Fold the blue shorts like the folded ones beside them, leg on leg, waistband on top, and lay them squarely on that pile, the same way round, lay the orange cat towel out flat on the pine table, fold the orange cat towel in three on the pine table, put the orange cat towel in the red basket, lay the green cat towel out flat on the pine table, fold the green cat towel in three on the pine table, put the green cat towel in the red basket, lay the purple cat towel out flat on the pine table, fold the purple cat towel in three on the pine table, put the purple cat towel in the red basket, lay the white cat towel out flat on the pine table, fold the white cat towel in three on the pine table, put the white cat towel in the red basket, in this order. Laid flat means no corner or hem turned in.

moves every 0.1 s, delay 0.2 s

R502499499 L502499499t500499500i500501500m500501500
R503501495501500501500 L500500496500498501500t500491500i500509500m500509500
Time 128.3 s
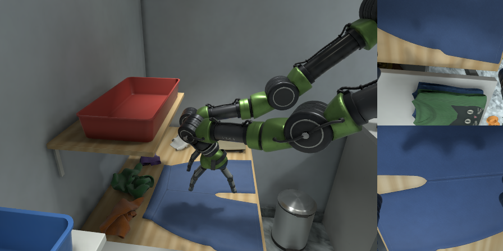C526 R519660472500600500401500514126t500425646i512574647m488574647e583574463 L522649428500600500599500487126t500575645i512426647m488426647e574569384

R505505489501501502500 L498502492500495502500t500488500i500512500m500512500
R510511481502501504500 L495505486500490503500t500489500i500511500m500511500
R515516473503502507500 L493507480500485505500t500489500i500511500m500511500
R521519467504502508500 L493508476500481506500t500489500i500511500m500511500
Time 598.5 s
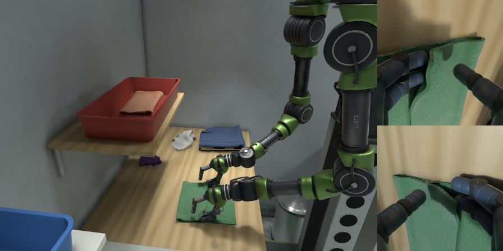C526 R521698501443582508582557499030t500475645i512521647m488523647e632620534 L512697446443582508418443507031t500524645i512477646m488476647e624619406

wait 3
R504500499500500499500 L504499499500500499500
R508499499500501498500 L507499499500500498500
R513498498499501496500 L512498498499499496500
R516497498498502494500 L515496498499499494500
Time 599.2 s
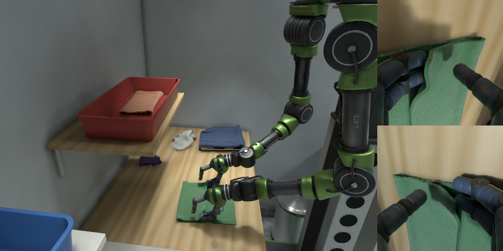C526 R521698501443582508582557499028t500477645i512522647m488522647e632620534 L512697446444582508418443507029t500523646i512477646m488478646e624619406

R516494500497503491500 L517494499499498491500
R515492501496504489500 L517492500499498489500
R513490502496504488500 L514490503499497488500
R511490503497504489500 L512490504500498489500
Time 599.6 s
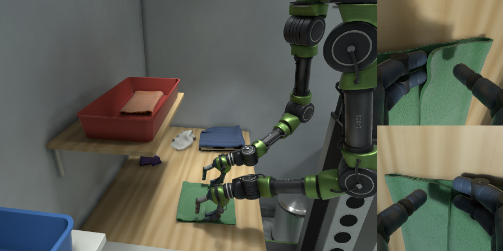C526 R525697500449586507586552496028t500477645i512522647m488522647e635620536 L516697446449586507415449507029t500523646i512478646m488478646e627618403

R507490503498503492500 L509492505500499491500
R505493503498502494500 L507494504500499493500
R503495502
L502498501
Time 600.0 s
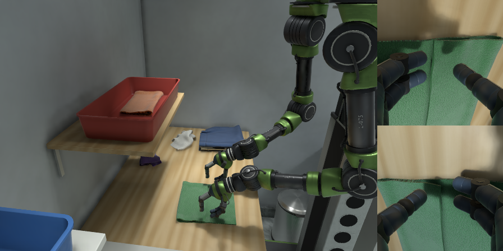C526 R529694501460592506591540490028t500477645i512522647m488522647e637619537 L521693447460591506409460505028t500523646i512478646m488478646e628617402

hold
R501500500
hold
hold
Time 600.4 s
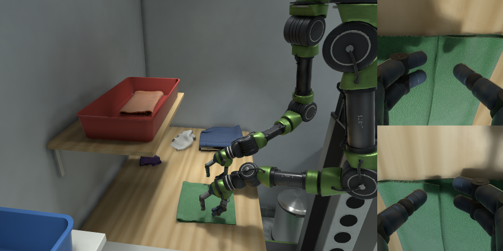C526 R530693502463593505592537489028t500477645i512522647m488522647e638619537 L522693447463593505407463504028t500523646i512478646m488478646e627617402

R501498500 L501497500
R501491500e501494500 L501491500e501493499
R500482500e501485500 L501482500e501485500
R500473500e501477501 L500473500e501477500
R500468500e501474501 L500468500e502473499
R501469500e501473501 L501469500e501473499
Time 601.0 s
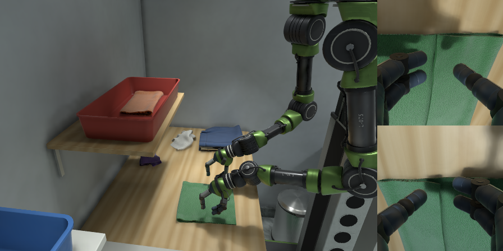C526 R530690502463593505592537489028t500477645i512522647m488522647e638617537 L522690447463593505407463504028t500523646i512478646m488478646e628616401

R501472500e500473500 L501472500e501473500
R501475500e500473500 L501475500e500473500
R500479500e498474499 L500479500e498474501
R500487499e498482499 L500487500e498482501
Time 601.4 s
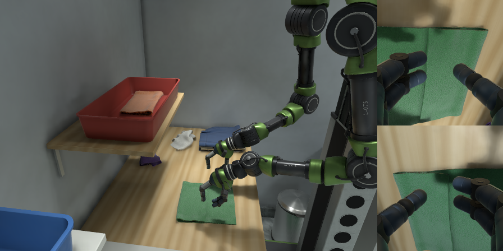C526 R530680502463593505592537489028t500477645i512522647m488522647e638608538 L522680447463593505407463504028t500523646i512478646m488478646e628607401

hold
hold
hold
hold
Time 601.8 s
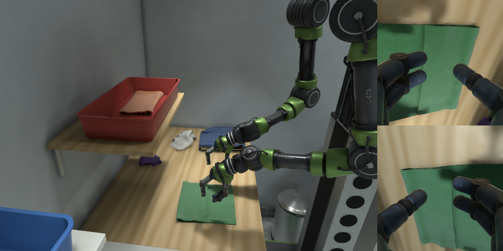C526 R530675501463593505592537489028t500477645i512522647m488522647e638601537 L522674447463593505407463504028t500523646i512478646m488478646e627600402

B493505500
B482515500
B471525500
B464530501
B464530501
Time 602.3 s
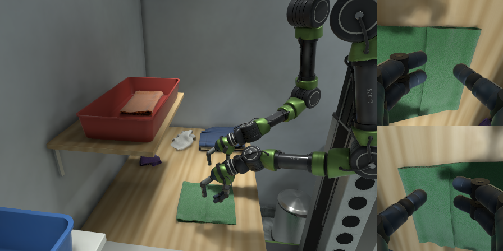C526 R532675500464593505592537489028t500477645i512522647m488522647e641601534 L523675446464593505407463504028t500523646i512478646m488478646e631600398

B471525500
R498501503 B483514500
hold
hold
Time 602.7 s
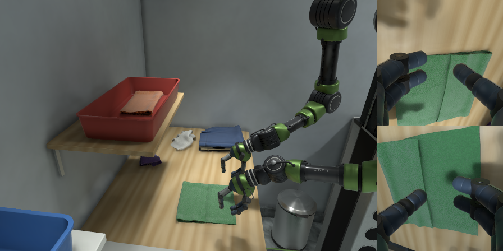C526 R547674483462593506592538490028t500477645i512522647m488522647e653601520 L539674429463593506407462504028t500523646i512478646m488478646e643600384

hold
hold
hold
hold
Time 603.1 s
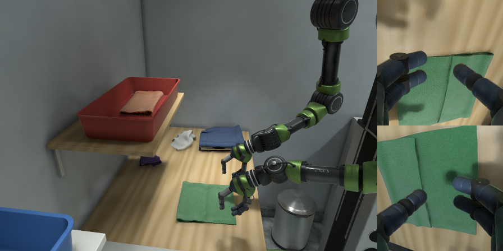C526 R546675485463593505592537489028t500477645i512522647m488522647e654601519 L537675430463593505407463504028t500523646i512478646m488478646e644600384

hold
hold
hold
hold
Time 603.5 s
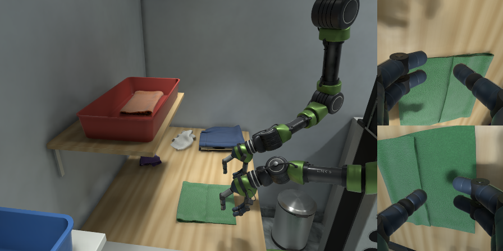C526 R547674483463593505592538489028t500477645i512522647m488522647e655601519 L539674428463593505407463504028t500523646i512478646m488478646e645600383

hold
hold
R502500502500500497500t500496500i500504500m500504500 L503501504500500498500t500504500i500496500m500496500
R502503506499501494500t500489500i500511500m500511500 L505503510499500494500t500511500i500489500m500489500
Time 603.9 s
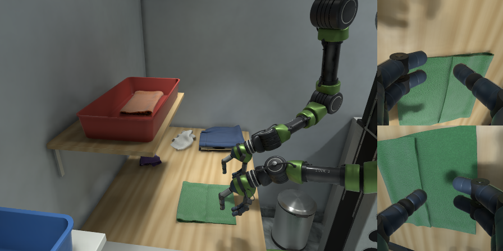C526 R547675483463593505592537489028t500477645i512522647m488522647e655601519 L538674429463593505407463504028t500523646i512478646m488478646e644600383

R502508511498501490500 L508508519499499490500i500490500
R502513514498502486500 L509512524498499486500
R502518515497502484500 L510518526498499484500
R503521514497502483500 L510522524498499483500
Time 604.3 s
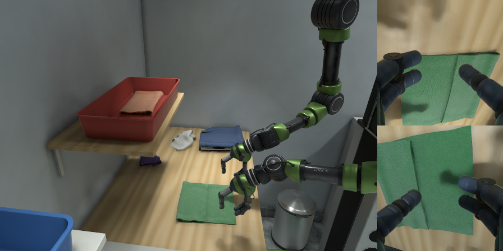C526 R547676485469595504594532488044t500469645i512530647m488530647e654601518 L540676432468595504405468504044t500531646i512470647m488470647e642600384

R504525513497502484500 L510526520498499483500
R504527511497502484500 L509528517498499483500
R504530510498501485500 L508530514498500484500
R503531508498501487500 L507530511498500486500
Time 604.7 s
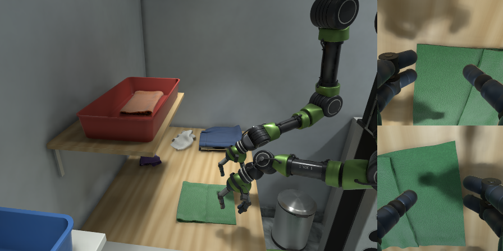C526 R549684490490599501598510485050t500466645i512533647m488533647e649603512 L544684441489599501401489503050t500534646i512467646m488467646e630603390

R504530506499501491500 L506529508499500491500
R504527505 L505527505500500495500
R504521503500500498500 L504522503
R503515502 L503516501
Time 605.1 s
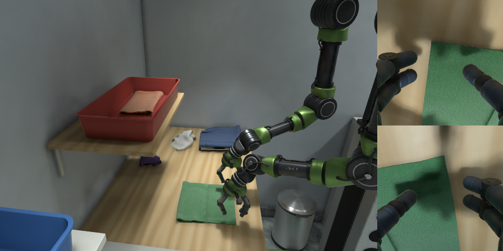C526 R550694493503600500599497484050t500466645i512533647m488533647e643604510 L546694444503600499400503503050t500534646i512467646m488467646e624604395

R502509500
hold
L501501500
L501500500
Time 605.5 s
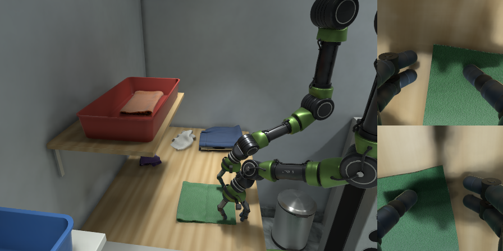C526 R551700494505600499599495484050t500466645i512533647m488533647e640604509 L547700445505600500400505503050t500534646i512467646m488467646e622604397

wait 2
R501500500 L501500500
R501502500 L501502500
R501504500 L500504500
R501504500
